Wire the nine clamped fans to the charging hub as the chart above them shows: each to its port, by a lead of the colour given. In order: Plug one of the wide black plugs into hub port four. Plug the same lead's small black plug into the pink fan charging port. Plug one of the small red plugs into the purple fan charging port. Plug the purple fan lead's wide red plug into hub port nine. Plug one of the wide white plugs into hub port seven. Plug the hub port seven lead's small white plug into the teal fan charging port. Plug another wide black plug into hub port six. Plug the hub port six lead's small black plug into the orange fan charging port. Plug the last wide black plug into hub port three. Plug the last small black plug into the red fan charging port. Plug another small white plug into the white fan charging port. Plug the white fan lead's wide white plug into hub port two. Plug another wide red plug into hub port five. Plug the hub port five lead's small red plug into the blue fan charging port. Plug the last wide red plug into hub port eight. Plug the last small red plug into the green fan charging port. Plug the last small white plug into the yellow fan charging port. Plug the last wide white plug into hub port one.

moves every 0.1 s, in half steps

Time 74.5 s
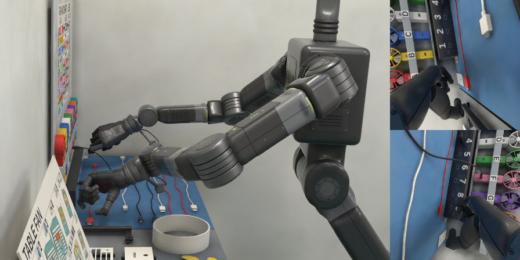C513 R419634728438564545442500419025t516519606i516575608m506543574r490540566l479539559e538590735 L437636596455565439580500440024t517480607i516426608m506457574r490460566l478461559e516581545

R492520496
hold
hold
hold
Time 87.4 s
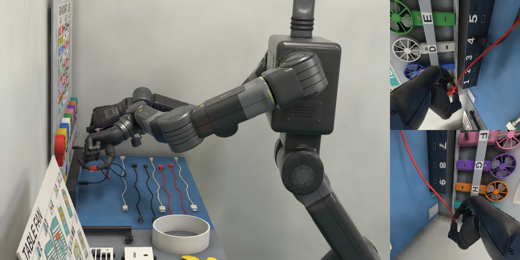C513 R417620743455564562419500441002t518534606i518557607m507545562r490543555l478542550e531602747 L434620636492564424599500490005t517467606i519439607m506455562r490457555l477458551e496578599

R514490458500458500500t500514492i503486491 L515492529500528500500t502490495i501509496
R514492458500458500500t501516491i501484489 L515494529500528500500
R514490458498458501500t502518489i499483487 L515494529500528500500
R513490462498460501500t504520487i503481485 L515494527502526499500
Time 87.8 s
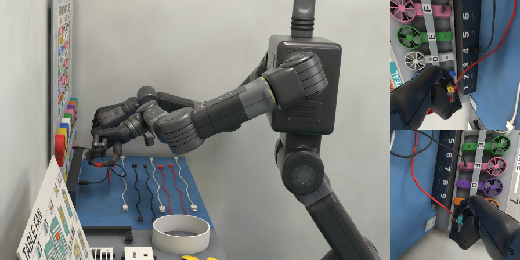C513 R418619735441564549436500423002t516534606i520557608m507545563r490543556l478542550e533599756 L436619642480564426596500473005t517467606i519439608m506455562r490457555l477458551e496578596

R509492474500474500500t505521487i504480484 L511494515502518499500
R505494488500488500500
Rt504520487i504481485 L502498499
Rt502516490i503484489m500501499r500501499
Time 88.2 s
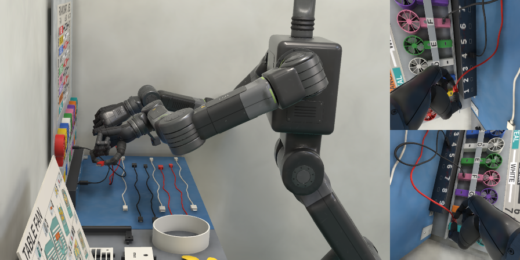C513 R419618731434564539449500414002t517534607i518557608m507545563r490543556l478542550e534596759 L437619645472565429593500463005t517467606i519439608m506455562r490457555l477458551e496578595

Rt501511493i502488492m500501498r500501498l500500499
Rt501509494i501490493r500500499
Rt501509495m500499500l500500501
Rt502509495m500500501l500500501
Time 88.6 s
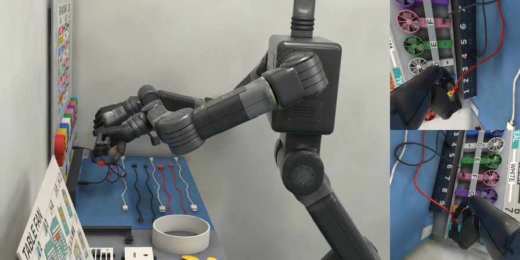C513 R419618731434564539449500414002t517534606i518558608m507545561r490543555l478542550e534596759 L437619645472565429593500464005t517467606i519439608m506455562r490457555l477458551e496578595

Re500510487
Re502528466
Re504542446
Re503546436
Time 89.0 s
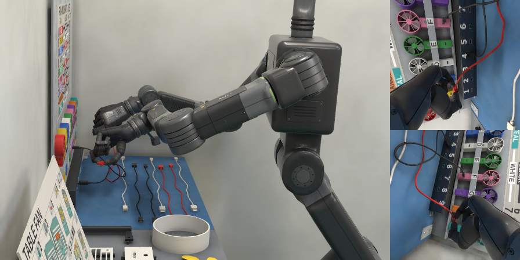C513 R419618731434564539449500414002t518534606i518557607m507546562r490543555l478542550e534600754 L437619645472565429593500464005t517467606i519439608m506455562r490457555l477458551e496578595

Re501542430
Re497538425
Ri502490494r500500501e494532422
Re492528423
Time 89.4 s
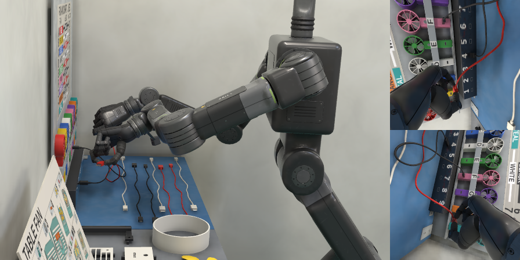C513 R419618731434564539449500414002t518534606i518557607m507546562r490543555l478542550e534608740 L437619645472565429593500464005t517467606i519439608m506455562r490457555l477458551e496578595

hold
hold
hold
hold
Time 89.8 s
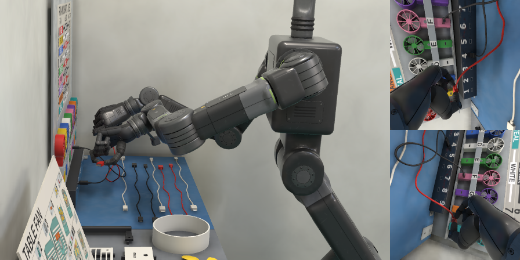C513 R419618731434564539449500414003t518534606i518558607m507546562r490543556l478542551e534610734 L437619645472565429593500464005t517467606i519439608m506455562r490457555l477458551e496579595

R507494483500484500500e500496506 L507496510501510502500
R511492467500468500500 L513496521501522502500
R514490458500458500500 L517494528500528500500
R514490458500458500500t501512494i503488493 L517494528500528500500
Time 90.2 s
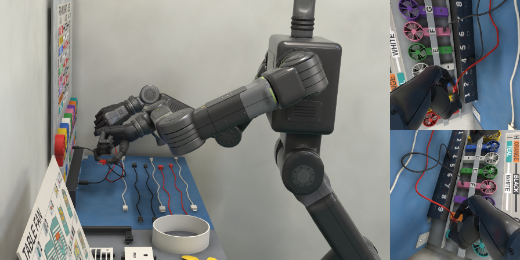C513 R420617726429564528464500407003t518534606i518558607m507546562r490543556l478542551e534609737 L438618649464565433588500453005t517467606i519439608m506455562r490457555l477458551e496578593

R514488458500458500500t501514492i503486491 L515494527500528500500e496490487
R514488458500458500500t502516490i504484489 L515494529500528500500
R514490458500458500500t502518489i504482488 L515494529500528500500
R512490458498458501500t502521487i504480486 L517494528500528500500
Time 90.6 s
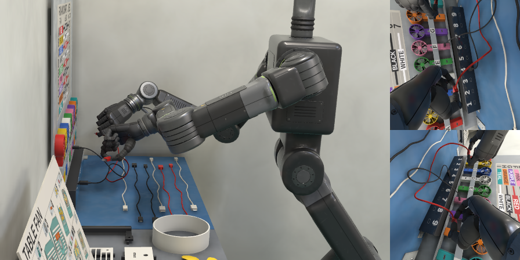C513 R423615717424564507491500400003t518534606i518558607m507546562r490543556l478542551e532606742 L440618655452564440578500438005t517467606i519439608m506455562r490457555l477458551e496577591

R510492459498460501500t502520487i504481486 L515492527500528500500
R503494463500462500500t501516490i503484489r499500499 L515492527502530499500
R483506467499472498500t501512493i502487492 L515494529502528499500
R460516473499480498500t500509495i501490494 L517494528502528499500
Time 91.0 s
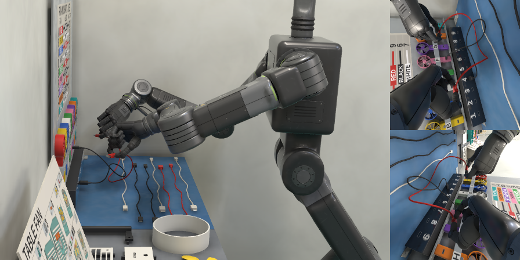C513 R423615710424564488515500401003t518534606i519557608m507546562r490543555l478542551e526602742 L443617661442565451565500424005t517467606i519439608m506455562r490457555l477458551e496576588

R445524480 L515494527500528500500
R441522485 L514494523501526502500e496488489
R455514491t501512493i503488492 L512494519501520502500
R473506494t501514492i503486491 L511496513500514500500
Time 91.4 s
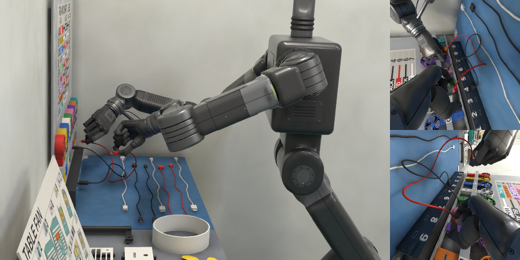C513 R412620706425565484520499402003t518534606i518557607m507546562r489543555l478542551e516596737 L445616667434564461551501414005t517467606i519439608m506455562r490457555l477458551e495574586

R491500497t501516490i503484489 L506496506
Rt501512493i503487492
Rt500509495i501490494
hold
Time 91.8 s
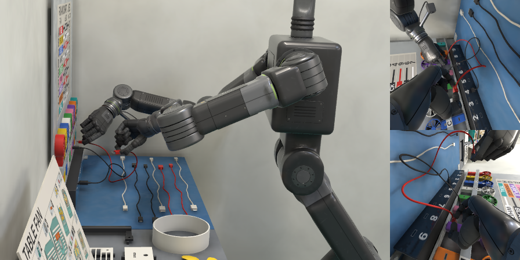C513 R410620706425565485519499402003t518534606i518557608m507546562r489543555l478542551e515595736 L445616668433564463548500412005t517467606i519439608m506455562r490457555l477458551e495574586

Ri502490494
R497498499501500502500
R491498499503500501500
R489496497
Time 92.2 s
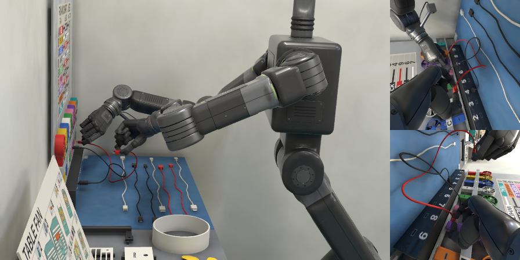C513 R409620706425564485519500402003t518534606i518557608m507546562r489543555l478542551e514594735 L445616668433564463548500412005t517467606i519439608m506455562r490457555l477458551e495574586

R489496497503498501500
R494498500503500501500
R496496501503500501500
Rt500511494i502489493
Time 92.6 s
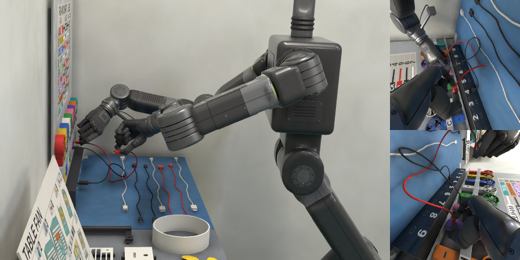C513 R408620706425564486520502402003t518534606i518557607m507546562r489543555l478542551e513593735 L445616668433564463548500412005t517467606i519439608m506455562r490457555l477458551e495574586

R496496495t500510494
Rt501512493i503488492
R494496500t500514492i503486491
Rt501516490i504484489
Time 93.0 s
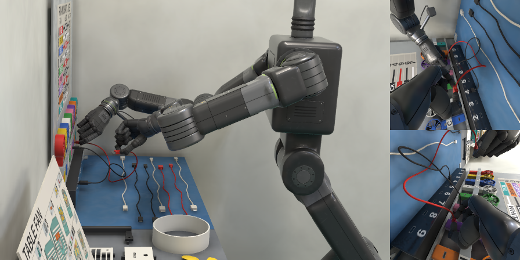C513 R407620706425564486520502402003t518534606i518557607m507546562r489543555l478542551e512592735 L445616668433564463548500412005t517467606i519439608m506455562r490457555l477458551e495574586

R494496495t501519489i504482488
R492498496496498499500t501521487i504481486
R491498505489494499500t501522486i504480485
R489500506487496498500
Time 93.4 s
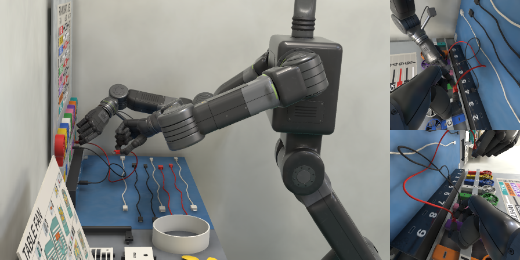C513 R407620706425564482522499402003t518534606i519558607m507546562r489543555l478542551e511591734 L445616668433564463548500412005t517467606i519439608m506455562r490457555l477458551e495574586

R489502499492502501500
R491498492501508502500
R490490488509512503500
R489490491516508503500
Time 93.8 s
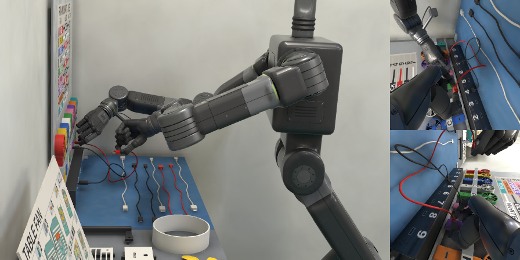C513 R407620706425564484519498402002t518534606i520557607m507546562r489543555l478542551e511592734 L445616668433564463548500412005t517467606i519439608m506455562r490457555l477458551e495574586

R487500500520500502500
R488502502515492501500
R489494497507490502500
R486492496496494499500
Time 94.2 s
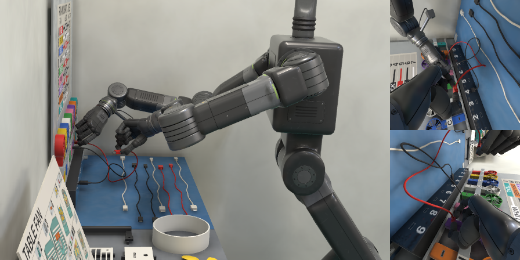C513 R406620706424564488521507402002t519534606i520558606m507546562r489543555l478542551e510590734 L446615668433564463548500412005t517467606i519439608m506455562r490457555l477458551e495574586

R485500500487502498500
R488502502485506498500
R491498499494506502500
R492496496
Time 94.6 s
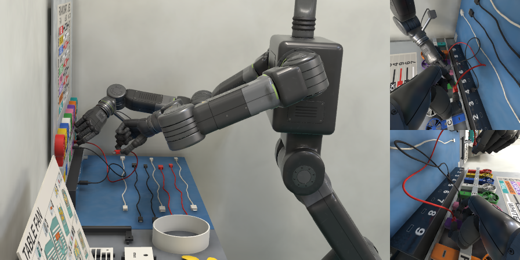C513 R405620706425564484520500402002t519535606i520558607m507546562r489543555l478542550e510590733 L446615668433564463548500412005t517467606i519439608m506455562r490457555l477458551e495574586

hold
hold
hold
R493498498t500516491i502483490
R496498499t500506497i501494497
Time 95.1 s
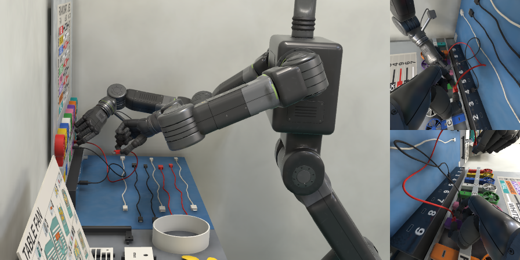C513 R405620706425564485520500402002t519534606i520558607m507546562r489543555l478542551e510590733 L445615668433564463548500412005t517467606i519439608m506455562r490457555l477458551e495574586

R498498501t500499500i500501500
R500498500500500500500t500498500
R506500500t500497500i500502500
R513502500i500502500
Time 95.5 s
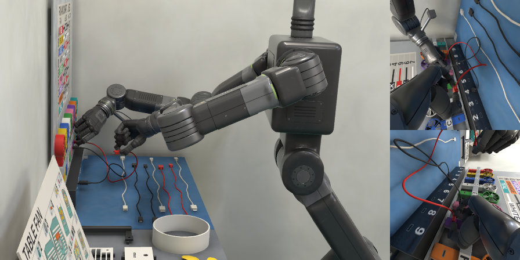C513 R405620706425564485520500402005t519532606i520560607m507546562r489543555l478542550e510590734 L445616668433564463548500412005t517467606i519439608m506455562r490457555l477458551e495574586

R519504500
R523502501i499501500m500499503r500499502l500499501
R526502502t499500501i499501501m500498507r500498506l501497503
R522500504i499501501m500498507r500499504l501498506
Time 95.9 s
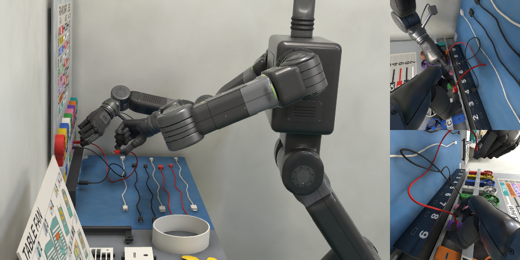C513 R408621706425564485520500402007t519531605i519561607m507545564r490542556l477541551e514594735 L445616668433564463548500412005t517467606i519439608m506455562r490457555l477458551e495574586

R515498500i499501501m500499507r501497504l501499504
Rm500500505r500499505
Rl500500502
Rm500500502r500501503
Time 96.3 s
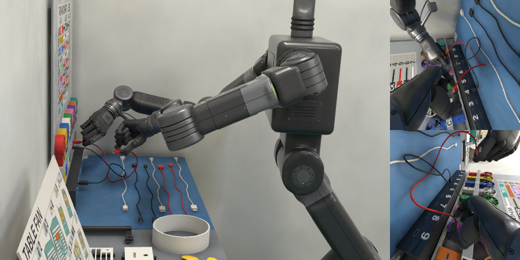C513 R411621707425564485520500402006t518531606i518562608m507543573r490540564l478540556e515595736 L445616668433564463548500412005t517467606i519439608m506455562r490457555l477458551e495574586

Rr500500502
Rt499505500i500495500l501499502
R502496499
R502494499t500504500i501495500
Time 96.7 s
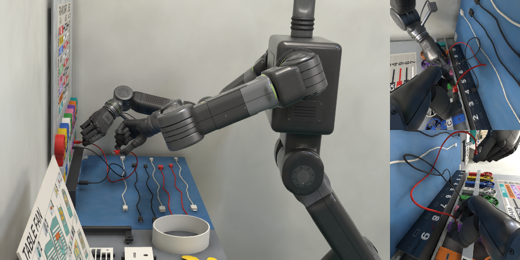C513 R411621707425564485520500402000t517536606i518558608m507543574r490540566l479539559e515595736 L445616668433564463548500412005t517467606i519439608m506455562r490457555l477458551e495574586

hold
R499496498
R497500497t500501500
R492500496t500500499i500497499
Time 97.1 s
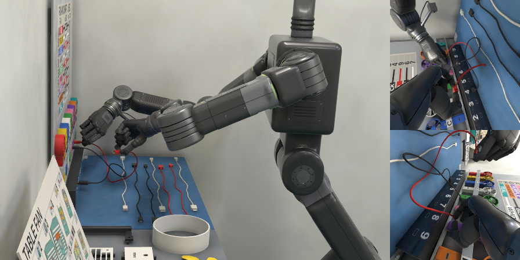C513 R410621706425564485520500402000t518537606i519556608m507543574r490540566l479539559e515595736 L445616668433564463548500412005t517467606i519439608m506455562r490457555l477458551e495574586

R491498497t500499500i499500500
R489494497t500501500
R489494497i500501500
R489492497
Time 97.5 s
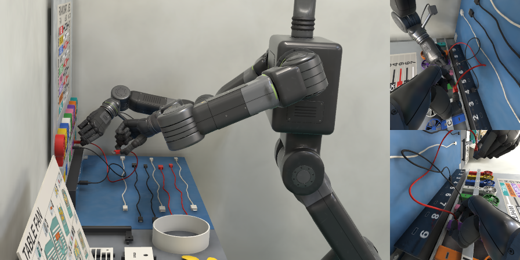C513 R409621706425564485520500402000t519538605i519556607m507543574r490540566l479539559e513593735 L445615668433564463548500412005t517467606i519439608m506455562r490457555l477458551e495574586

R484490497t499500500i500498500
R484492495t499502499i500496499m500500498r500501498l500501499
R486496494t499504498i501494498m500500497r500500497l501500497
R486498496t499506498i501493497m500500497r500500497l501501497
